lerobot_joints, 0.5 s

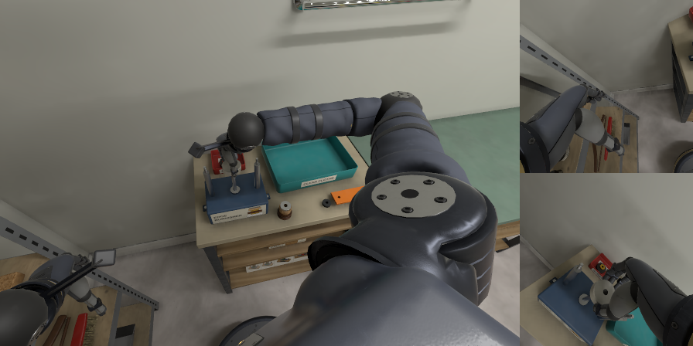R joints 58 67 -70 127 39 -81 78, 482 -283 207, 0 0 -100, 96 -29 0, 48, tips 16 12 124, 21 75 125, 4 76 125, -12 68 122, -28 70 110. L joints 32 33 -49 137 18 -106 60, 420 120 201, 0 0 -100, -100 0 0, 96, tips 15 12 123, 21 -106 124, 4 -106 125, -13 -107 122, -28 -104 102. Torso joints 779. Base. Head -43 50. Camera 106 -53 686, 47 -44 -77, -68 -73 0
{"right_j1.pos": 58.5, "right_j2.pos": 66.9, "right_j3.pos": -70.1, "right_j4.pos": 127.4, "right_j5.pos": 38.7, "right_j6.pos": -80.7, "right_j7.pos": 78.1, "right_grip.pos": 50, "right_thumb_x.pos": 15.9, "right_thumb_y.pos": 11.7, "right_thumb_z.pos": 124.3, "right_index_x.pos": 21.0, "right_index_y.pos": 74.7, "right_index_z.pos": 125.4, "right_middle_x.pos": 4.1, "right_middle_y.pos": 75.6, "right_middle_z.pos": 125.3, "right_ring_x.pos": -12.5, "right_ring_y.pos": 68.1, "right_ring_z.pos": 122.0, "right_little_x.pos": -27.5, "right_little_y.pos": 70.0, "right_little_z.pos": 109.5, "left_j1.pos": 32.3, "left_j2.pos": 33.5, "left_j3.pos": -48.9, "left_j4.pos": 136.6, "left_j5.pos": 18.1, "left_j6.pos": -106.5, "left_j7.pos": 60.1, "left_grip.pos": 100, "left_thumb_x.pos": 15.1, "left_thumb_y.pos": 12.0, "left_thumb_z.pos": 123.1, "left_index_x.pos": 21.1, "left_index_y.pos": -105.7, "left_index_z.pos": 124.2, "left_middle_x.pos": 4.0, "left_middle_y.pos": -106.2, "left_middle_z.pos": 125.3, "left_ring_x.pos": -12.5, "left_ring_y.pos": -106.9, "left_ring_z.pos": 121.5, "left_little_x.pos": -28.1, "left_little_y.pos": -104.4, "left_little_z.pos": 102.2, "t1.pos": 779.3, "forward.pos": 0.0, "left.pos": 0.0, "turn_left.pos": 0.0, "pan.pos": -42.9, "tilt.pos": 50.2}

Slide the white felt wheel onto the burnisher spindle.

{"right_j1.pos": 54.4, "right_j2.pos": 66.0, "right_j3.pos": -71.9, "right_j4.pos": 125.2, "right_j5.pos": 33.5, "right_j6.pos": -77.3, "right_j7.pos": 79.8, "right_grip.pos": 35, "right_thumb_x.pos": 17.1, "right_thumb_y.pos": 30.6, "right_thumb_z.pos": 121.6, "right_index_x.pos": 21.0, "right_index_y.pos": 63.9, "right_index_z.pos": 123.4, "right_middle_x.pos": 4.5, "right_middle_y.pos": 67.7, "right_middle_z.pos": 123.3, "right_ring_x.pos": -12.5, "right_ring_y.pos": 67.8, "right_ring_z.pos": 122.0, "right_little_x.pos": -27.5, "right_little_y.pos": 69.8, "right_little_z.pos": 109.5, "left_j1.pos": 32.3, "left_j2.pos": 33.5, "left_j3.pos": -48.9, "left_j4.pos": 136.6, "left_j5.pos": 18.1, "left_j6.pos": -106.4, "left_j7.pos": 60.1, "left_grip.pos": 100, "left_thumb_x.pos": 15.1, "left_thumb_y.pos": 12.0, "left_thumb_z.pos": 123.1, "left_index_x.pos": 21.1, "left_index_y.pos": -105.7, "left_index_z.pos": 124.2, "left_middle_x.pos": 4.0, "left_middle_y.pos": -106.2, "left_middle_z.pos": 125.3, "left_ring_x.pos": -12.5, "left_ring_y.pos": -106.9, "left_ring_z.pos": 121.5, "left_little_x.pos": -28.1, "left_little_y.pos": -104.4, "left_little_z.pos": 102.2, "t1.pos": 779.3, "forward.pos": 0.1, "left.pos": 0.0, "turn_left.pos": 0.0, "pan.pos": -42.9, "tilt.pos": 50.2}
